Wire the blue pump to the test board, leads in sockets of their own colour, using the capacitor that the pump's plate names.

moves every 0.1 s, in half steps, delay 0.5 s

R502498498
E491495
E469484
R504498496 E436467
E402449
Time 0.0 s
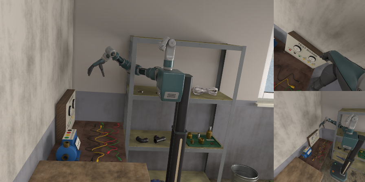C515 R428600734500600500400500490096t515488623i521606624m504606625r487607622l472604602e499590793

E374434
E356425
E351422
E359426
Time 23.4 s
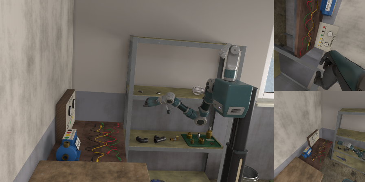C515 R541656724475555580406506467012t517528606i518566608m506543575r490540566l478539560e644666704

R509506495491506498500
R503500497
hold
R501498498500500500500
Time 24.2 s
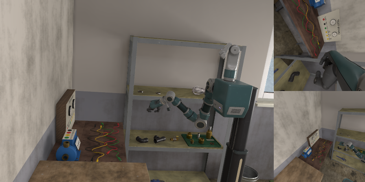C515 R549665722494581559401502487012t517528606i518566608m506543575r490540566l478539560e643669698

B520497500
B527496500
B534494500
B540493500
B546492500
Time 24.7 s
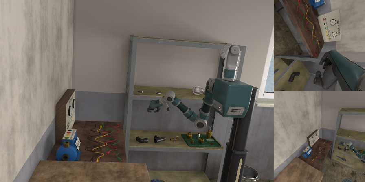C515 R548665722494581558401502487012t517528606i518566608m506543575r490540566l478539560e641669698

B550492500
B554492500
B557491499
R501498498 B559490499
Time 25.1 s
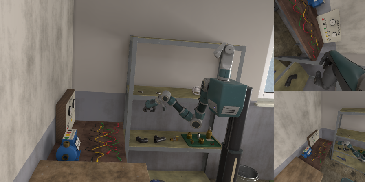C515 R536665723494581558401502487012t517528606i518566608m506543575r490540566l478539560e628669699

B561490500
B561490500
B561490500
B560490500
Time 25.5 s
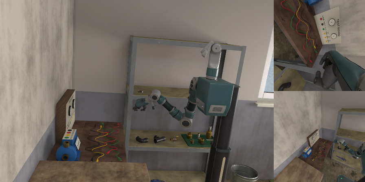C515 R518665724494581558401502487012t517528606i518566608m506543575r490540566l478539560e612669700

B558491500
B555491499
B551492499
B547492500
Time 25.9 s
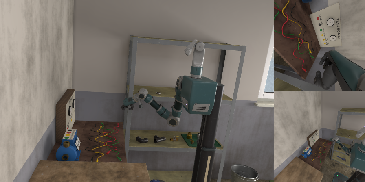C515 R489665726494581558401502487012t517528606i518566608m506543575r490540566l478539560e580669701

B542493500
B536494500
B529496500
B522497500
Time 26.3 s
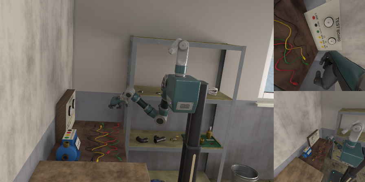C515 R465665727494581559401502487012t517528606i518566608m506543575r490540566l478539560e557669703

B515498500
B507498500
hold
hold
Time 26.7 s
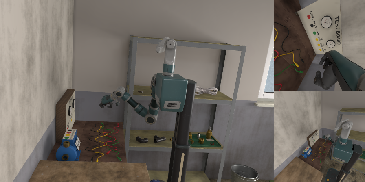C515 R448665728494581558401502487012t517528606i518566608m506543575r490540566l478539560e541669704

hold
hold
hold
hold
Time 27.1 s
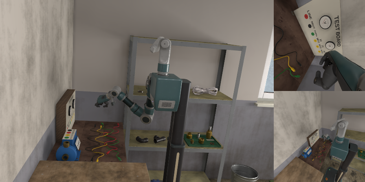C515 R442665728494581558401502487012t517528606i518566608m506543575r490540566l478539560e537669704

hold
hold
R501500498
R501510498e501510502
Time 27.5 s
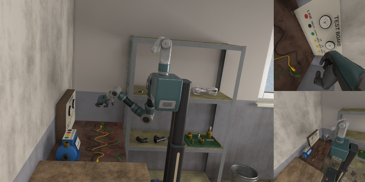C515 R443665728494581558401502487012t517528606i518566608m506543575r490540566l478539560e537669704

R501526498e501528502
R504542499e502542499
R504552499e506546498
R501550498e506544498
R501544498e502542501
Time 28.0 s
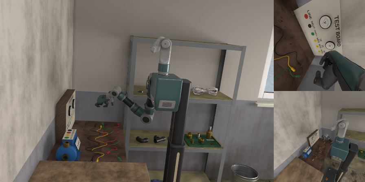C515 R443665728494581558401502487012t517528606i518566608m506543575r490540566l478539560e537669704

R501540498e499542502
R504532499e495542504
Re493528504
R501502498
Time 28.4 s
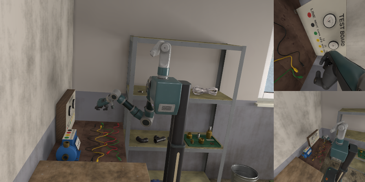C515 R443675728494581558401502487012t517528606i518566608m506543575r490540566l478539560e538678703

R501498498
hold
hold
R502520512
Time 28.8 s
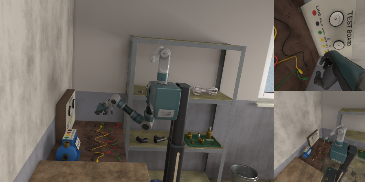C515 R443683728494581558401502487012t517528606i518566608m506543575r490540566l478539560e537686704

R500542529
R501566546
R502582556
R502592554
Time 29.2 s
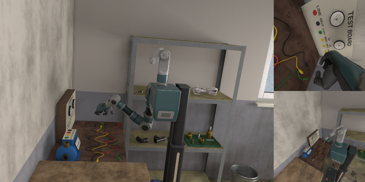C515 R443683728494581559401502487012t517528606i518566608m506543575r490540566l478539560e537686704

R500590548
R500576534
R501556518
R504530505
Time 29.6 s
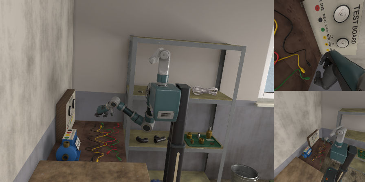C515 R442690734494581558401502488012t517528606i518566608m506543575r490540566l478539560e541686705

hold
hold
hold
R499500498
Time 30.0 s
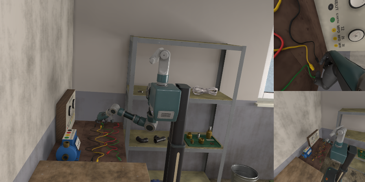C515 R442710744495581558401502488012t517528606i518566608m506543575r490540566l478539560e547686706

R495502497
R491504499
R491504497
R491504497
R495508497
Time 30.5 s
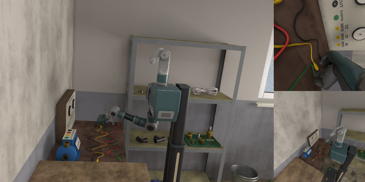C515 R442713745494581558401502488012t517528606i518566608m506543575r490540566l478539560e547686705

R499510498
R501510498
R501508498
R499506498
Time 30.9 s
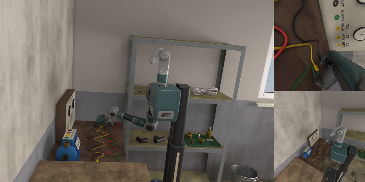C515 R440714745494581558401502488012t517528606i518566608m506543575r490540566l478539560e545686705

R499506498
R499506498
R500506500
R500508500
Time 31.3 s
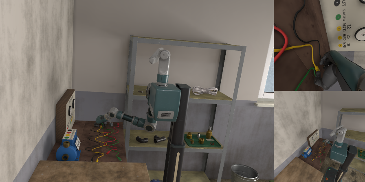C515 R440716744494581558401502488012t517528606i518566608m506543575r490540566l478539560e545686704

R502498499
Rt501499501
Rt502499501
hold
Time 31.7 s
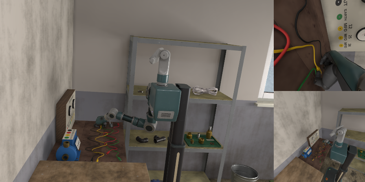C515 R439717744494581559401502488012t517528606i518566608m506543575r490540566l478539560e545686704

hold
hold
R499500498
R498502499t501502501i500497500
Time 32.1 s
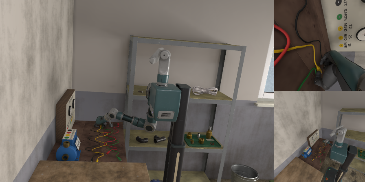C515 R439717744494581558401502487012t517528606i518566608m506543575r490540566l478539560e545686704

Rt500505500i500495500
Rt500504500i500495500
Rt501500500i501495500
Rt501498500i501495500
Ri501495500
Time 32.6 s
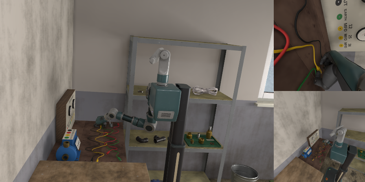C515 R439717744494581558401502488012t517527606i518566608m506543575r490540566l478539560e545686704

Ri500495500
Ri500495500
Ri500495500
Ri501495499
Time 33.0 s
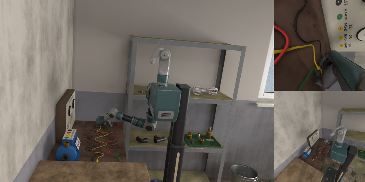C515 R439717744494581558401502488007t516529606i518560608m506543575r490540566l478539560e544686704

Ri501495499
Rt501503499i500497498m500500499l501500499
Rt501508498i501493496m500500497r500500498l501500498
Rt502513495i502489492r500500497l501500497
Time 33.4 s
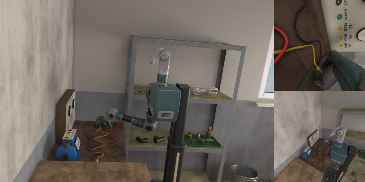C515 R439717744494581558401502487005t516528606i519554608m506543574r490540566l478539560e544686704

Rt502513494i503487491m500500497
R499504498t502513493i503485490m500500497r500500497l501500497
Rm500500497r500500497
Rm500500497l500500498
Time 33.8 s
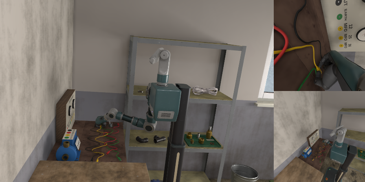C515 R439717744494581558401502488004t516529606i519553609m506543573r490540566l479539559e544686704

Rt502513493i503484489m500500497r500500497l500500498
hold
Rm500500497r500501497l500501498
R500498500
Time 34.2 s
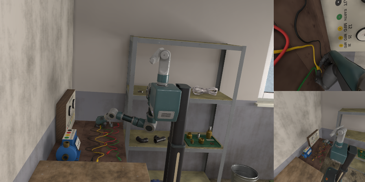C515 R439717744494581559401502488002t516532607i519555610m506543570r490540562l479539556e545686704

R500490500
R498476501t503513492i504483489m500501498r499501498l500501498
R499464498t502509494i503486492
R501472498t501506496i502490494m500501498
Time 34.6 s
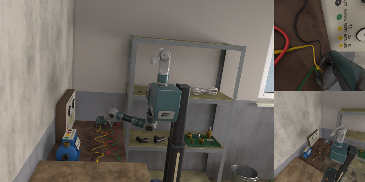C515 R439717744494581559401502488002t516532608i519555610m506543566r491540559l479539554e545686704

Ri502490494m500501499r500502499l500501499
hold
hold
hold
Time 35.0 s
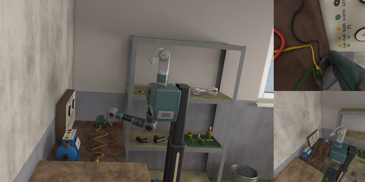C515 R439713744494581558401502487002t518532608i518554610m506544564r490541557l478541552e544686705

hold
R497504497
R491512497
R489522497
R494528500t500505497i502492495
R499520498t500502499i501497499
R501508498t500499500i500501500
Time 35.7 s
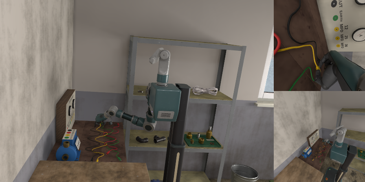C515 R439712744494581558401502488003t518532608i518554610m506545563r490543556l478542551e544686706

Rt500498500
Rt500497500i499502500
Rt501497500i500503500
Rt501494501i499508500m500499502r500499501l500499501
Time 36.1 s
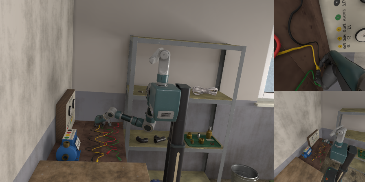C515 R437716744494581559401502488003t518532608i519554610m506545563r490543556l478542551e542686705

Rt500492499i498514499m500499505r500499502
Rt499494499i498514498m500498507r500498506l501498505
Rt499496498i499511497m500499507r500499504l501499504
Rt499501499m500500506l501498504
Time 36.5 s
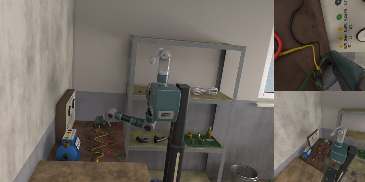C515 R437717744494581559401502488006t517530608i518555610m506545563r490543556l478542551e542686704

R502494499t500504499i500498500r500498503l500499505
R502488499t500505500i500495501m500500503r500498503
R502482499t501505500i501494501r500499503
R501480498t500503500m500500501r500500502
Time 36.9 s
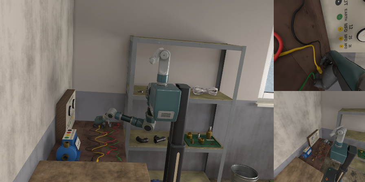C515 R437717744494581558401502488019t517522607i517569608m506543568r490541560l478540554e542686704

R501486498
R502492499r500501501
Rr500501501
R502498499r500501501
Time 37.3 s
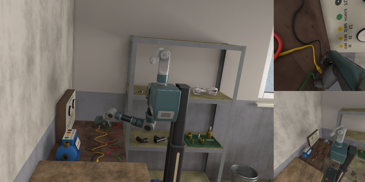C515 R437716744494581558401502487015t517526606i517568607m506543574r490539563l478539559e542686705

hold
hold
hold
hold
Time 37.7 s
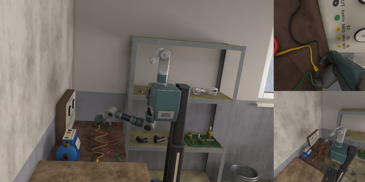C515 R437714744494581558401502488011t517528606i518566607m506543574r490540565l478539560e542686705

hold
R504500499
R508500498501498502500
R513500496501496502500
R516500497
R510504499500498500500
R504508499
R501510498
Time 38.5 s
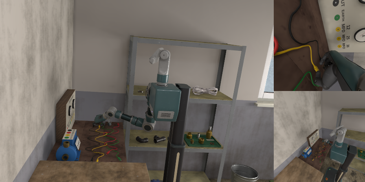C515 R437714744494581558401502487012t517528606i518566607m506543574r490540566l478539560e543686705

R503508497
R504508499
R504506499
R504506499
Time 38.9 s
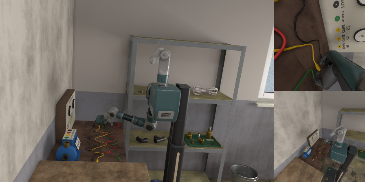C515 R439715744492581558401501485012t517528606i518566607m506543574r490540566l478539560e545686706

R503506497
R501508498
R502510499t501499501
R504512499
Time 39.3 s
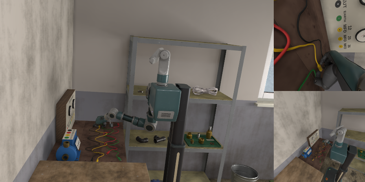C515 R439717744492581558401501485012t517528606i518566607m506543574r490540566l478539560e546686705

R502498499t502499501
Ri499501501
hold
R501500498
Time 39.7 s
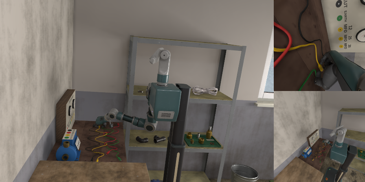C515 R439718744492581559401501485011t516528606i518566607m506543574r490540566l478539560e546686705

Rt501499501
Ri500499500
Rt501505500i501495500
Rt500505500
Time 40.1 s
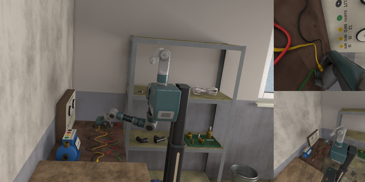C515 R439717744493581558401501485012t517528606i517567608m506543574r490540566l478539560e545686705

R501502498i500495500
Ri500495500
Ri500495500
Rt501502500i501495500
Rt501503500i501495500
R504502499t501504500i500499500
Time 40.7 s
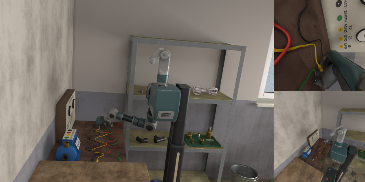C515 R439717744492581558401501485007t517531607i518563608m506543574r490540566l478539560e545686705

Rt501502498i501497498
Rt501507496i501492496m500500497r500500498l501501498
Rt501511493i502488493r500500497
Rt501512494i502488493m500500497l501501497
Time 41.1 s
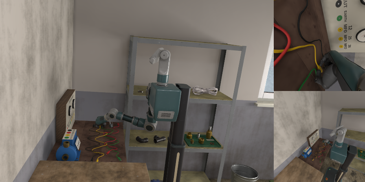C515 R439717744492581558401501485004t517532607i518559608m506543574r490540566l478539560e545686705

Rt502512494i503488493m500500497r500500497
Rm500500497r500500497l500500498
Ri502487493m500500497l500500498
R503508497m500500497r500500497l500500498
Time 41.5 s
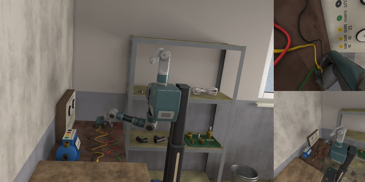C515 R439717744492581558401501485002t517534606i518558608m506543573r490540565l479539559e545686705

hold
Rm500500497r500501497l500501498
R502502501
R502494501t502513493m500500497l500501498
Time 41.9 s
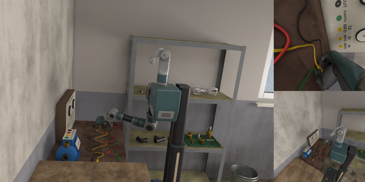C515 R439717744492581559401501485001t517535605i523557607m506544569r490540562l479540556e545686705

R502482499m500501498r499501498l500501498
R500468500t501511495i500489494
R501466498t501507497i500492496m500501499
Rt501506498i501493497m500501499r500502499
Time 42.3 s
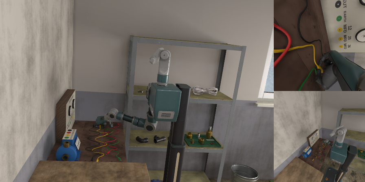C515 R439717744492581558401501485001t517534606i520557608m506544566r490541558l479541553e546686705

Rt501506497
hold
hold
hold
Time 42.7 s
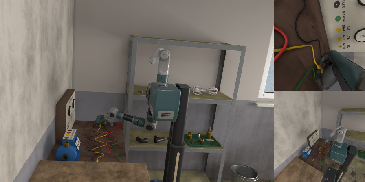C515 R439713744492581558401501485002t517534606i518557608m506544563r490542556l478542551e545685707

hold
R489484497502498499500
R474470497504494499500
R466466498508484493500
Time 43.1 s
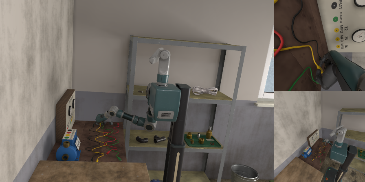C515 R439712744492581558401501485002t517534606i518557609m506545562r490543556l478542551e545685707

R466472498514474490500
R465474496519464486500
R463474495522456483500
R463476495523454480500t501508496i502492495
R463480496523454480500t501509495i502490494
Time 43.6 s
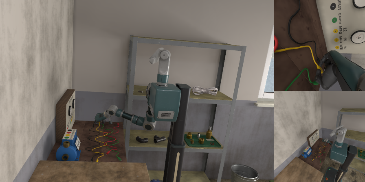C515 R435708744491580560402503482002t517534606i518557609m506545562r490543556l478542551e541684710

R463484495521454481500t501511495i502489494
R463484496522454483500t501512494i502488493e463458543
R463486496522454483500t501513493i502487492e460460535
R465488494524454482500
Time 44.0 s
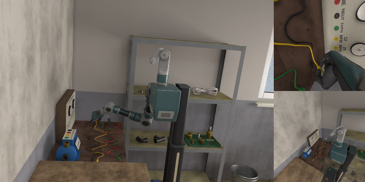C515 R427703744483572567411517458002t517534606i518557609m506545562r490543556l478542551e535677723

R465488494523454480500
R463490495523456480500
R461492495521456481500
R461494495522454483500
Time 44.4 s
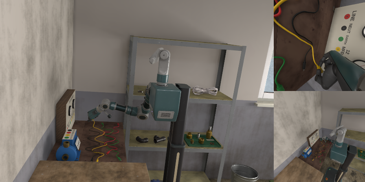C515 R419700743469564570432537436002t517534606i520557609m506545562r490543556l478542551e527668732

R461494495522454483500
R460496493522454483500t503512494
R460498493520460483500
R463498495519466486500
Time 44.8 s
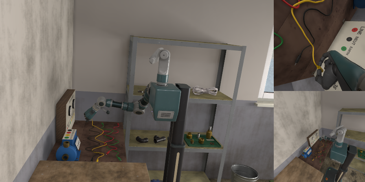C515 R410698742455557568461557427001t516535606i521557609m506545562r490543556l478542551e517660737

R467500495512476490500t503510496i500489493
R473502494506484494500t503506498i499492495
R486502496t503505498i499493495
R497498497502498499500i500493496
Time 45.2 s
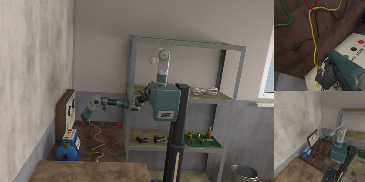C515 R401698741441554560493571430001t516535606i521557609m506545562r490543556l478542551e507655736

Ri501494497
hold
hold
hold
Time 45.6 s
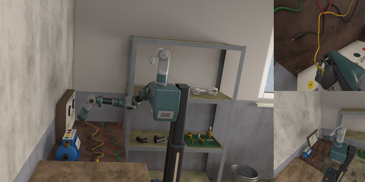C515 R393698740435554554509576436002t518534607i519557609m506545562r490543556l478542551e500653733

hold
R487502498501494491500
R474504496502490485500
R475500495t499507496i501494496
